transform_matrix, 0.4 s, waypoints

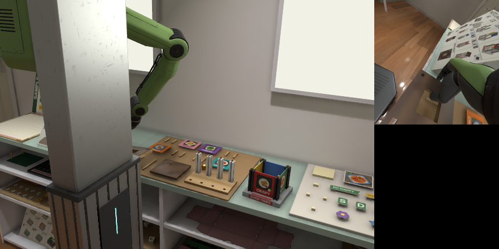R 104 -385 72, -15 4 -99, 99 -5 -15, 18, tips 15 24 124, 15 71 125, 7 45 63, -10 42 56. Base. Camera -734 640 685, 44 -83 -35, -88 -47 1
matrix: 0.057 0.987 -0.152 0.104 0.998 -0.051 0.044 -0.385 0.036 -0.154 -0.987 0.072; gripper: 0.018; thumb: 0.015 0.024 0.124; index: 0.015 0.071 0.125; middle: 0.007 0.045 0.063; ring: -0.010 0.042 0.056
base: 0.000 0.000 0.000

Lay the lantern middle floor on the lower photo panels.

matrix: 0.203 0.959 -0.199 0.117 0.979 -0.194 0.066 -0.343 0.025 -0.208 -0.978 0.090; gripper: 0.003; thumb: 0.016 0.044 0.119; index: 0.017 0.052 0.120; ring: -0.010 0.041 0.057
